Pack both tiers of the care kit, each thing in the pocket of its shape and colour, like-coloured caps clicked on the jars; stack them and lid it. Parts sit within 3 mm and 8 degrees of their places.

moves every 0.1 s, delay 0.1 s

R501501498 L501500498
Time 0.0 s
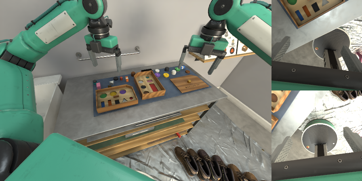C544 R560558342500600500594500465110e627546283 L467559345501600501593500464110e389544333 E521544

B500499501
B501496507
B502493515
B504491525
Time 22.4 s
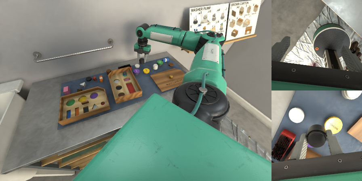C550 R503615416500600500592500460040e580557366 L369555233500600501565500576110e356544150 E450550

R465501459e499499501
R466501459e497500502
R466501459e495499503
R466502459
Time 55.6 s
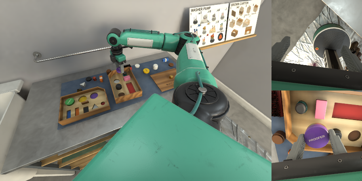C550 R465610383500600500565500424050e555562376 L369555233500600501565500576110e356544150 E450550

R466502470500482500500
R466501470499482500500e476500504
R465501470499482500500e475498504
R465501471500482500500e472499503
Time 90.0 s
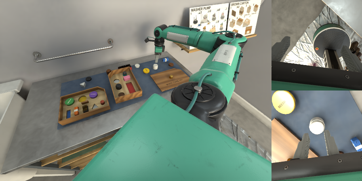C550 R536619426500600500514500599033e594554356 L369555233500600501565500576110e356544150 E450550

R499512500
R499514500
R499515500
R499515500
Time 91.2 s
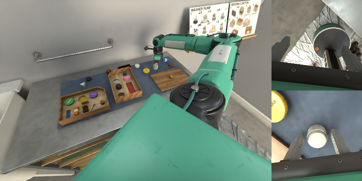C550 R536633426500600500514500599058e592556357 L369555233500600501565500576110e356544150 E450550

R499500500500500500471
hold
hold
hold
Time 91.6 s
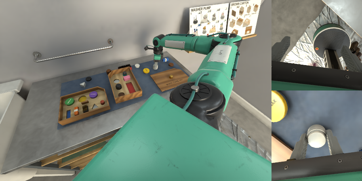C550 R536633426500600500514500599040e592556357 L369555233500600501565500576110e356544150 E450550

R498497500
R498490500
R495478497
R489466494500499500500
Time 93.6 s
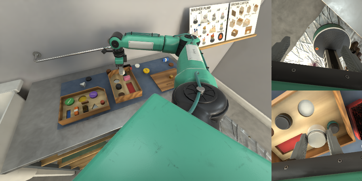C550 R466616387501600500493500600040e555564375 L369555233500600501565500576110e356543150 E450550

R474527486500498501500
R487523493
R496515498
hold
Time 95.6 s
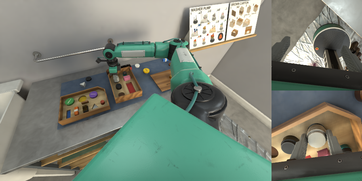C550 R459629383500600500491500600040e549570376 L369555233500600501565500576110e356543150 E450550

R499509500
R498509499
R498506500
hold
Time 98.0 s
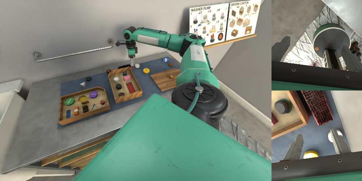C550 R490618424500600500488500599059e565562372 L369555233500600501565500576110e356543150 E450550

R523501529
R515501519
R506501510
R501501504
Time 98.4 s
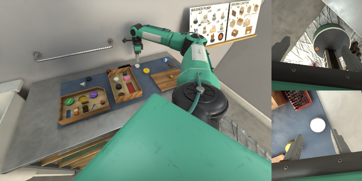C550 R498618433500600500488500599059e566562372 L369555233500600501565500576110e356543150 E450550

hold
hold
hold
hold
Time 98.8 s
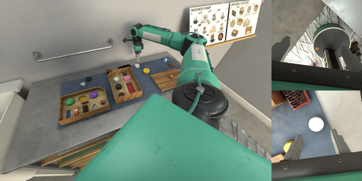C550 R498618433500600500488500599059e566562372 L369555233500600501565500576110e356543150 E450550

R500501499
hold
R500501499
hold
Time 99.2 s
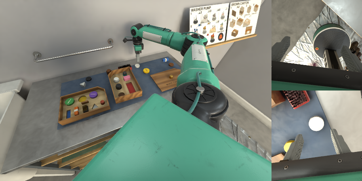C550 R498618433500600500488500599059e566562372 L369555233500600501565500576110e356543149 E450550

hold
R498502500
R498506500500499500500
R497512500
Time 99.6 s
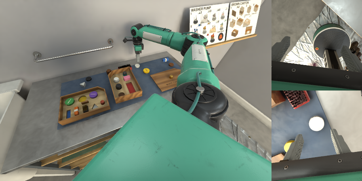C550 R498619433500600500488500599059e566562372 L369555233500600501565500576110e356543150 E450550

R497520500
R497527500
R498529500
R499527500
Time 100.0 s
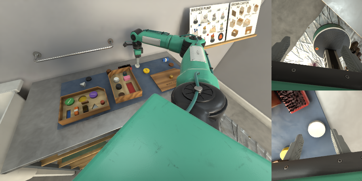C550 R497629433500600500487500599059e565565372 L369555233500600501565500576110e356543150 E450550

R499520500
R499514500
hold
R498503500
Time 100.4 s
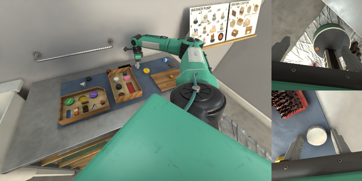C550 R498636433500600500488500599059e565567372 L369555233500600501565500576110e356543149 E450550

hold
hold
R499501500500500500471
hold
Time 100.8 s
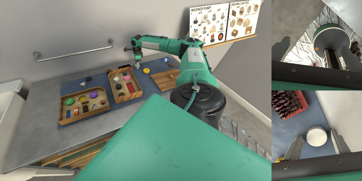C550 R497636433500600500487500599051e565567372 L369555233500600501565500576110e356543149 E450550

hold
hold
R499499499
R498492499
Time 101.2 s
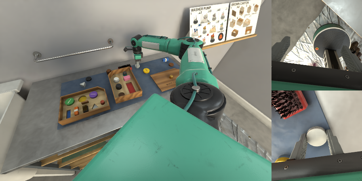C550 R497636433500600500487500599041e565567372 L369555233500600501565500576110e356543149 E450550

R497483499
R493472493500499500500
R488464485500498500500
R479467475499497500500
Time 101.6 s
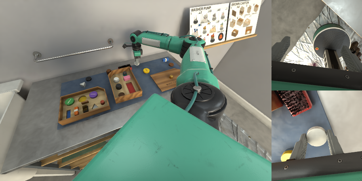C550 R495624429500600501486499599041e566564372 L369555233500600501565500576110e356543149 E450550

R472478466499496500500e504493499
R467490461499495500500e501495500
R466498459499494500500e498498501
R466502458500494500500e495500502
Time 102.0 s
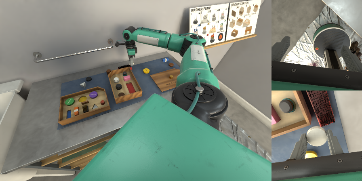C550 R482617413500600500479500598041e564563373 L369555233500600501565500576110e356544150 E450550

R466502459500495500500
R466502459499495500500
R466503458499494500500
R467506460499494500500
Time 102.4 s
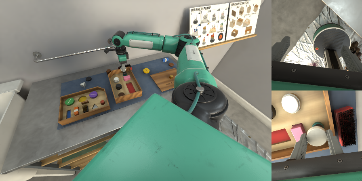C550 R468618395500600500471500596041e557565375 L369555233500600501565500576110e356543150 E450550

R470510463500495500500
R479514475500497500500
R488515487
R495510496499499500500
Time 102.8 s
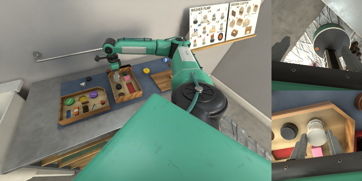C550 R459623383500600500466500594041e550568376 L369555233500600501565500576110e356543150 E450550

hold
hold
hold
hold
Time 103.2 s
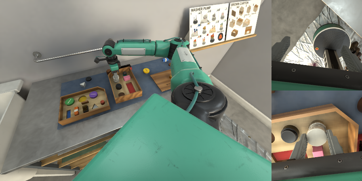C550 R459623383500600499465500594041e550568376 L369555233500600501565500576110e356543150 E450550

hold
hold
R498502501
Re509494499
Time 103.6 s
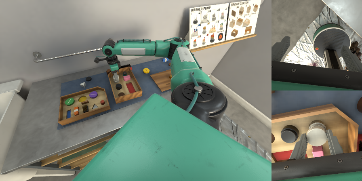C550 R459623383500600499465500594041e550568376 L369555234500600501565500576110e356543150 E450550

hold
hold
R498501500500500500500
hold
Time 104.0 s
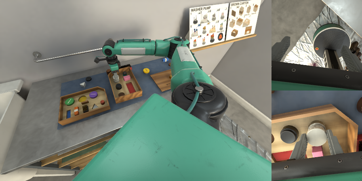C550 R459623383500600500465500594041e549567376 L369555233500600501565500576110e356543150 E450550

R498502500
R499504500
R499505500
R499506500
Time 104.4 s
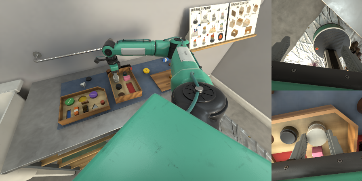C550 R459624383500600500465500594041e549568376 L369555233500600501565500576110e356543150 E450550

R498508500
R498509500
R499510500
R499510500
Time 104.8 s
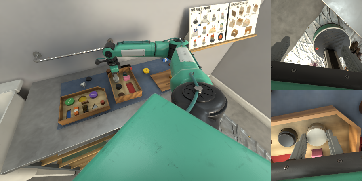C550 R459628383500600499465500594041e549569376 L369555234500600501565500576110e356543150 E450550

R499507500
hold
hold
hold
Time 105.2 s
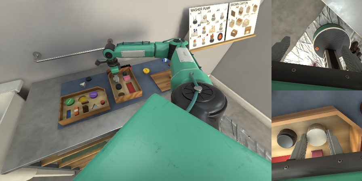C550 R459628384500600500465500594041e549569377 L369555234500600501565500576110e356544150 E450550

R499502500
R499499500
R499496500
R499494500
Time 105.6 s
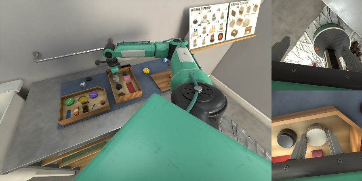C550 R459627383500600499465500594041e549569376 L369555234500600501565500576110e356543150 E450550

R498496500
R498499500
hold
hold
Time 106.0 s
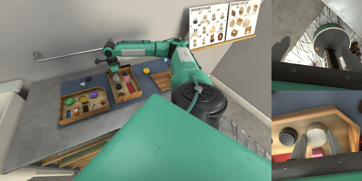C550 R459626383500600500465500594041e549568376 L369555234500600501565500576110e356543150 E450550

R499504500
R499506500
R498506500
R498505500
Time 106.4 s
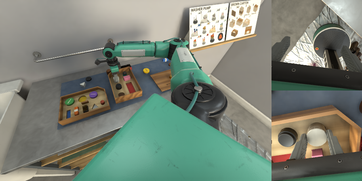C550 R459627383499600499465500594041e549569376 L369555234500600501565500576110e356543150 E450550

hold
hold
hold
R499501500500500500517
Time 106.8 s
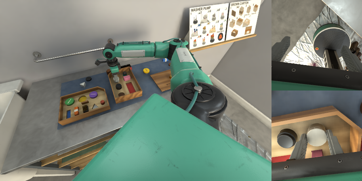C550 R459628383499600500465500594041e549569376 L369555233500600501565500576110e356543150 E450550

hold
hold
hold
R499498501
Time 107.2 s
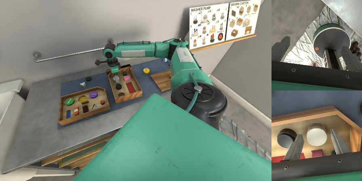C550 R459628383499600500465500594058e549569376 L369555234500600501565500576110e356543150 E450550

R499491501
R503483506
R509475516
R517476526
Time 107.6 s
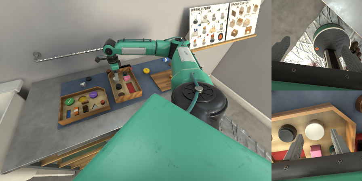C550 R461620387499600500465500594058e551567376 L369555233500600501565500576110e356543150 E450550

R522484534500499500500
R525493538
R526499539500499499500e523492494
R527501540e521493494
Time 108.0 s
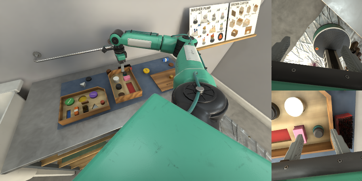C550 R472615403499600499464501593058e558564375 L369555234500600501565500576110e356543150 E450550

R526501540501499500500e520494494
R526503540501499500500
R525504537
R520505531
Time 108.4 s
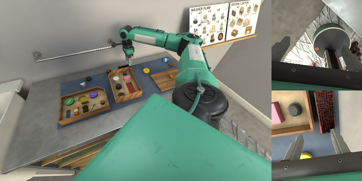C550 R484616420499600499463500593058e562563373 L369555233500600501565500576110e356543150 E450550

R513507520
R506507510
hold
R499502501
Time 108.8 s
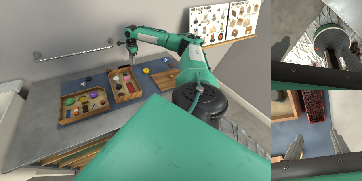C550 R487618426499600500463500593058e563563373 L369555233500600501565500576110e356543150 E450550

hold
hold
hold
hold
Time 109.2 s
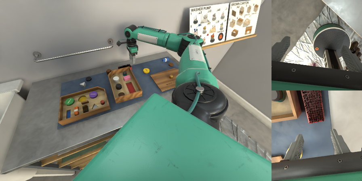C550 R487618426499600500463500593058e563563373 L369555233500600501565500576110e356543150 E450550

R499501499
R500501499500499500500
hold
hold
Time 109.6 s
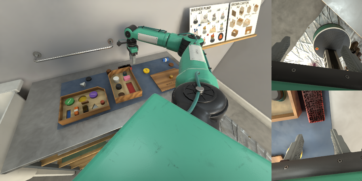C550 R488618426499600500462500593058e563563373 L369555233500600501565500576110e356543150 E450550

hold
R496502499499500501493
R493503499499500503500
R488506499498501505500
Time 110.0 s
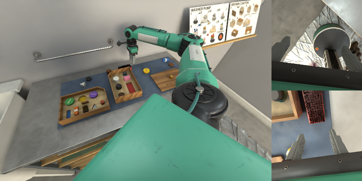C550 R487619425497600499462500593051e563563373 L369555233500600501565500576110e356543150 E450550

R485509498497501507500
R486515498497500507500
R490521499498500505500
R493524499
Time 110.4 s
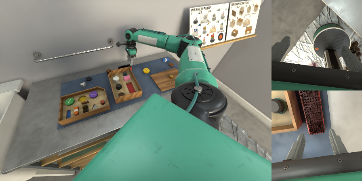C550 R482625425488599495463500593051e562566373 L369555233500600501565500576110e356543150 E450550

R495523499
R497518499
R498513499
R498507499
